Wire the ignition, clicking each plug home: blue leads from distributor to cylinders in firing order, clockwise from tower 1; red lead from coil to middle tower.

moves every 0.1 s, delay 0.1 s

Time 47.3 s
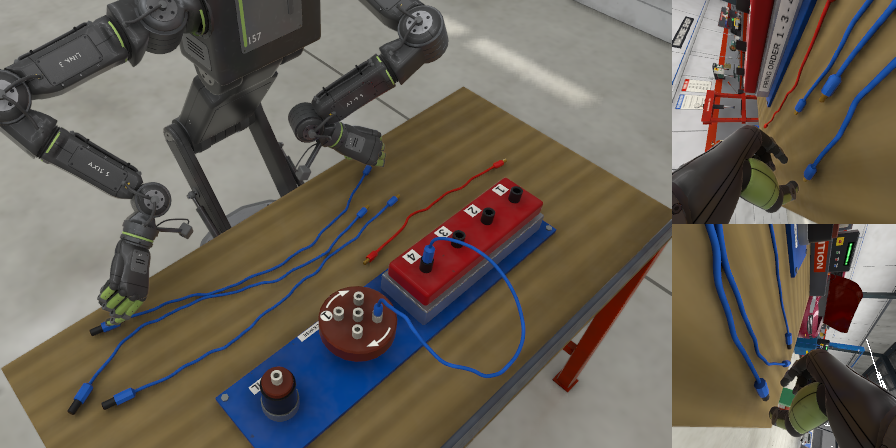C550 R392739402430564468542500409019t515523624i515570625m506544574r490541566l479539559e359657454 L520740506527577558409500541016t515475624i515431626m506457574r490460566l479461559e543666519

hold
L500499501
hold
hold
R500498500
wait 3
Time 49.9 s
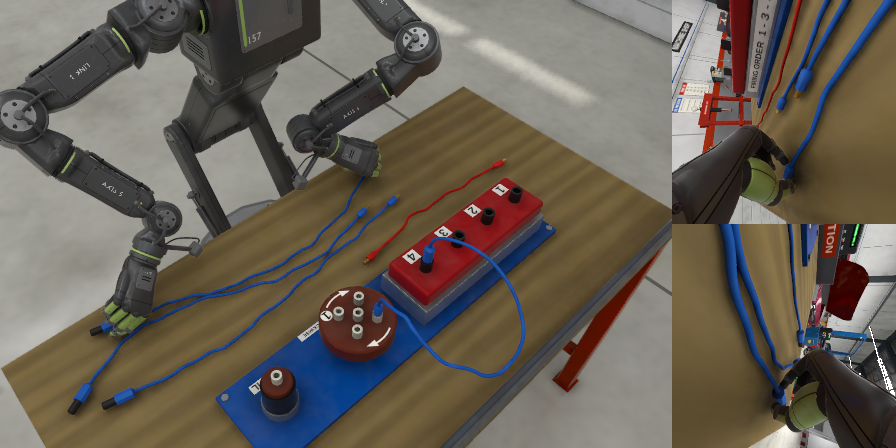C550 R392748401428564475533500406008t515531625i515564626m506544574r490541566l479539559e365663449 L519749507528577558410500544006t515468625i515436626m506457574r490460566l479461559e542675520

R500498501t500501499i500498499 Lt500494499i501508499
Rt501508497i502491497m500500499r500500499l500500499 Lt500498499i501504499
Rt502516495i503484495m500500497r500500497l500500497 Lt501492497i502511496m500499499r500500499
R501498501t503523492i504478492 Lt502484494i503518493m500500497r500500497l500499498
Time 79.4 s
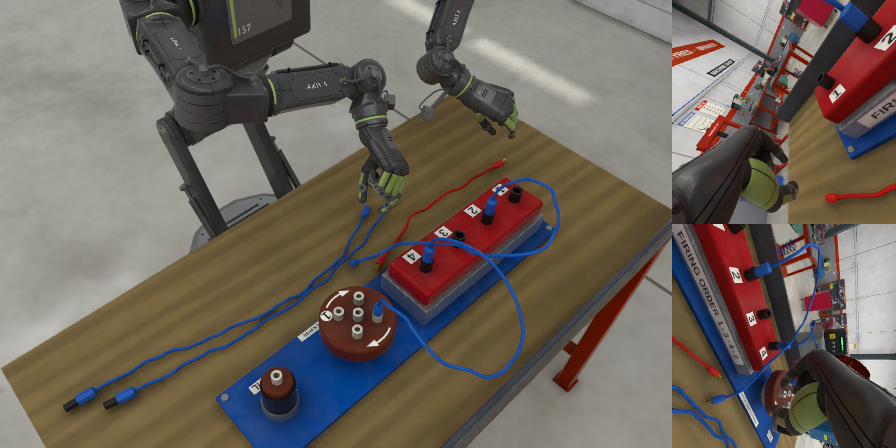C550 R518707440464582455579500438015t515526624i515568626m507543574r490540566l478539560e446653447 L593720506547586519426527561016t515475624i515431625m506457574r490460566l478461560e569653581

R507545503497497501500e514524511 L506527508515510498500
R504541502497497501500e510522510 L505524506515511497500
R502534501497498501500e508518509 L503521504515511497500
R501529502498498501500 L502519503514509498500
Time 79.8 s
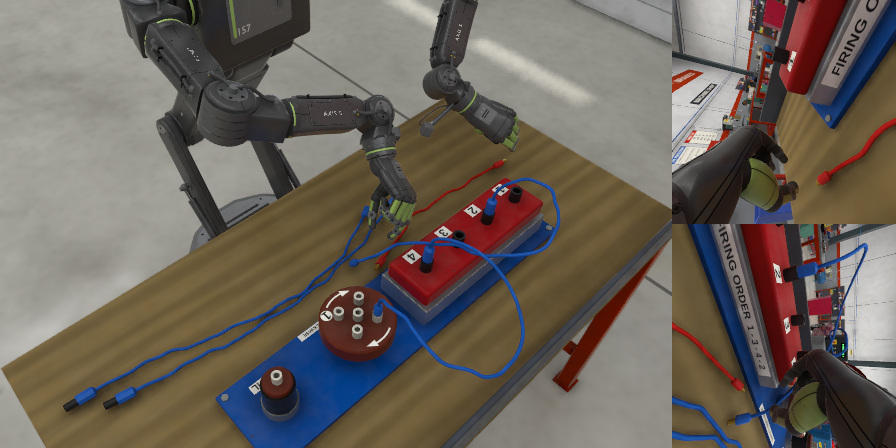C550 R523729441463578449581500441015t515526624i515568626m507543574r490540566l478539560e453665453 L598734511555577532439511578016t515475624i515431625m506457574r490460566l478461560e568656578

R500522501 L500514502510507498500
R499517501 L499511501507505499500e499508497
R499511500 L499507500e499510499
R499507500 L499503500501501500500e499510500
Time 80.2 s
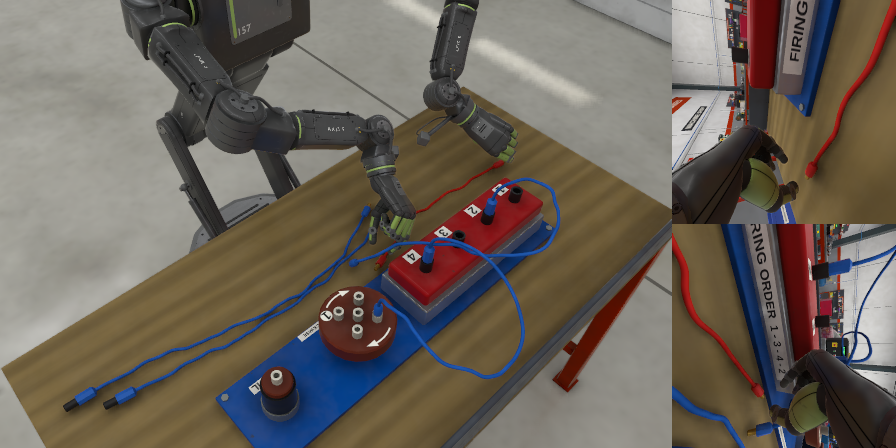C550 R523739441463577448582500442015t515526624i515568626m507543574r490540566l478539560e455670455 L599740512560571537447500585016t515475624i515431625m506457574r490460566l478461560e568660576

hold
hold
R498499501
hold
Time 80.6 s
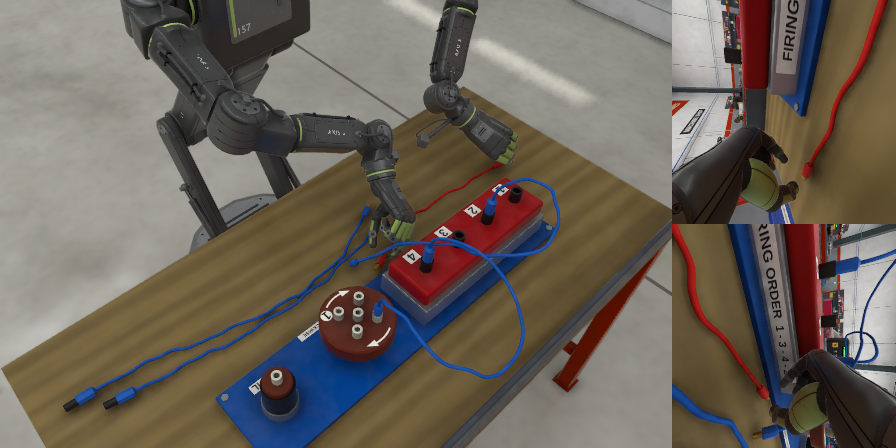C550 R524740441463577448582500443015t515526624i515568626m507543574r490540566l478539560e455671455 L599741512560571537447500585016t515475624i515431625m506457574r490460566l478461560e568661577

hold
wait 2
R498499499 L498499500
hold
hold
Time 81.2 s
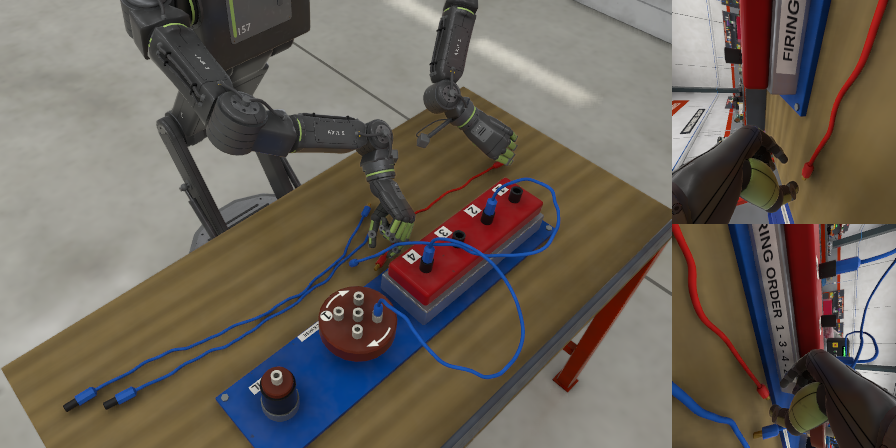C550 R523740441463577448582500443015t515526624i515568626m507543574r490540566l478539560e455671455 L599741512560571537447500585016t515475624i515431625m506457574r490460566l478461560e568661577

hold
R498503500500499500500 L497503501
R498509500499498500500 L496508502
R498515500499498500500 L497515502500499499500
R499518501500497500500 L498518501
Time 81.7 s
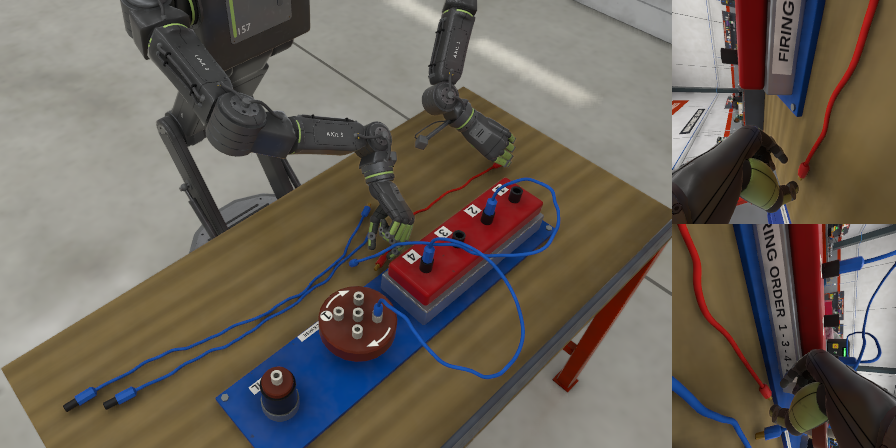C550 R523743441464576446583500444015t515526624i515568626m507543574r490540566l478539560e454673456 L598744512560571537447500585016t515475624i515431625m506457574r490460566l478461560e567663576

R499514501500497500500 L498515501
R498509501500498500500 L499509500
hold
R499501500 Lt501495500i500503500l501500499
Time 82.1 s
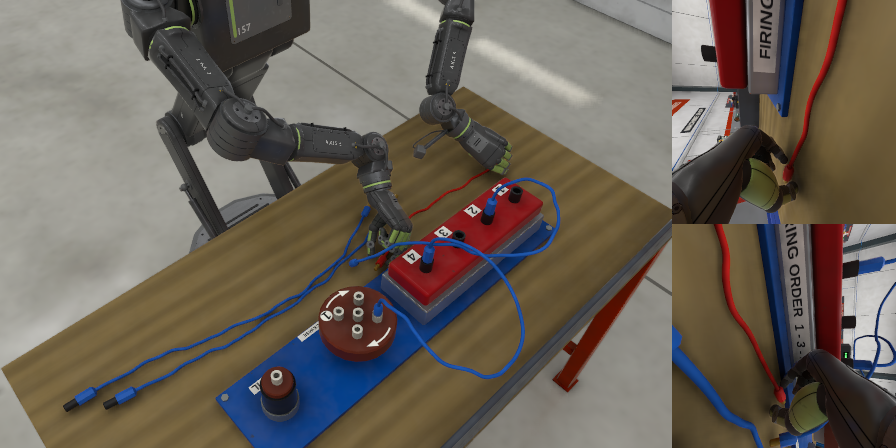C550 R523748441466576445585500447015t515526624i515568625m507543574r490540566l478539560e454676457 L598749512560570538446501584016t514475624i515432625m506457574r490460566l478461560e567667574

Ri500501500 Lt502489498i502510498m500500497r500499498l501499498
Lt503483496i503516496r500500497l501500497
Rt500506500i500495500 Lt503485496i503515496m500500497l501500497
R499499500t500505500 L498500501t502488496i502514496m500500497r500500497l501500497
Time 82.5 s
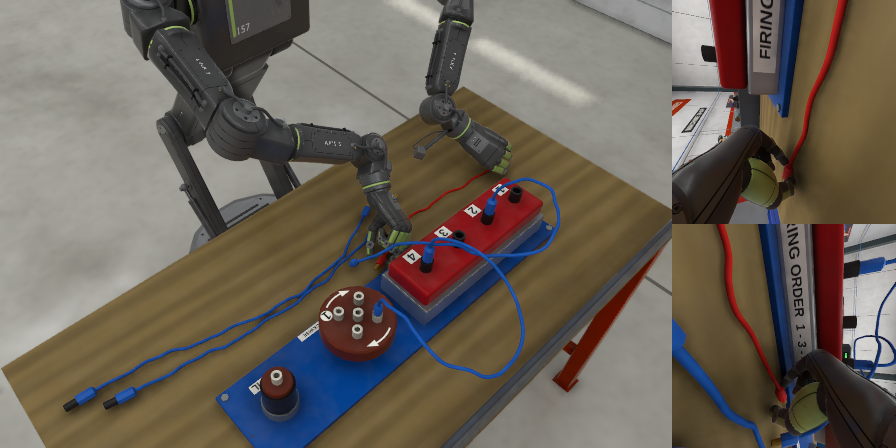C550 R523748441466576445585500447015t515525624i515567625m507543574r490540566l478539560e454676457 L598749512560570537446501584003t515465622i516439624m507457571r490460564l479461558e567667574

R499498499t500505500 L497498502t501488496i502514495m500500497r500500497
Rt500505500i501494500 Lt501487496i502515495m500500497l500500498
Ri501494500 L498497501t501489497i502512496m500500497r500500497l500500498
Rt500504500i501494500 Lt501495499i501506499m500500497l500500498
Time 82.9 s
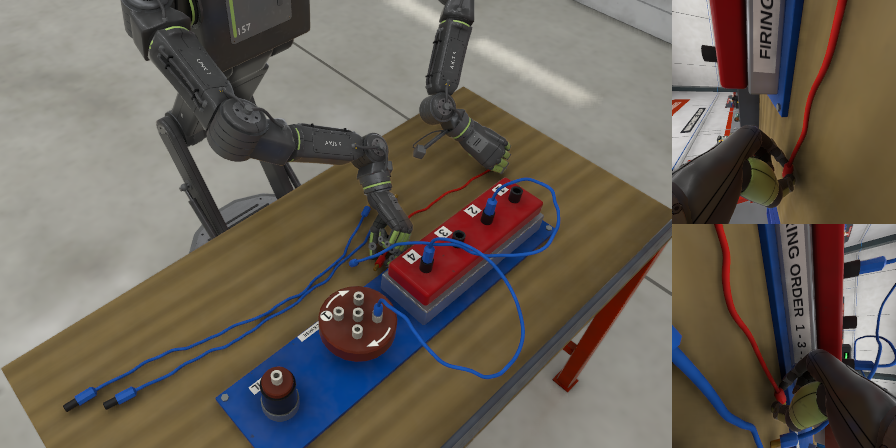C550 R523748441466576445585500447007t515531624i515563626m507543574r490540566l478539560e454675457 L598749512560571538447501584002t515465623i516440624m507457568r490460561l479461555e567666575

Rt500501500i500497500 L499498500t501497499i501504499m500500497r500499497l500499498
Rt501508498i501491497m500500499r500500499l501500499 Lm500500497l500499498
Rt502515495i503484494m500500497r500500497l501500497 Lt500495499i501506499m500499498
Rt501513496i502487495m500500498r500500498l501500498 Lt500494499m500499498r500499499l500499499
